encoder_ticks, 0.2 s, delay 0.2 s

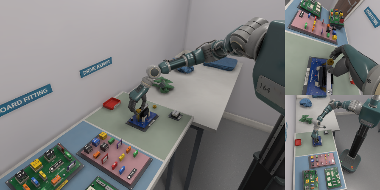R joints -36 59 20 98 81 -42 -33, 374 -451 103, -1 -1 -100, 94 34 -1, 32, tips 15 24 124, 24 70 125, 7 70 125, -10 41 63, -22 39 58. Torso joints 889. Base. Camera 542 304 681, -21 -82 -53, -97 24 1
1635,2725,2272,3167,2967,1570,1675,32,15,24,124,24,70,125,7,70,125,-10,41,63,-22,39,58,889,0,0,2048

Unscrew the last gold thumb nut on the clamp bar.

1726,2485,2309,3316,2369,1385,2324,32,15,23,124,24,70,125,7,70,125,-10,41,66,-21,39,59,889,0,0,2048
